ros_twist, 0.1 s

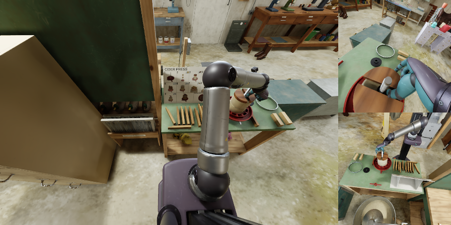R 538 -429 217, 31 0 -95, -3 -100 -1, 39, tips 13 9 124, 14 81 125, 6 45 63, -10 43 56, -22 42 51. Base. Camera 16 150 772, 59 -2 -81, -3 -100 0

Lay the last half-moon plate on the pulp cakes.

twist: {linear: {x: -0.001, y: -0.001, z: 0.180}, angular: {x: 0.01, y: 0.06, z: 0.00}}
gripper: {position: 0.040}
thumb: {thumb_x: 0.000, thumb_y: 0.000, thumb_z: 0.000}
index: {index_x: 0.000, index_y: 0.000, index_z: 0.000}
middle: {middle_x: 0.000, middle_y: 0.000, middle_z: 0.000}
ring: {ring_x: 0.000, ring_y: 0.000, ring_z: 0.000}
little: {little_x: 0.000, little_y: 0.000, little_z: 0.000}
cmd_vel: {linear: {x: 0.000, y: 0.000}, angular: {z: 0.00}}
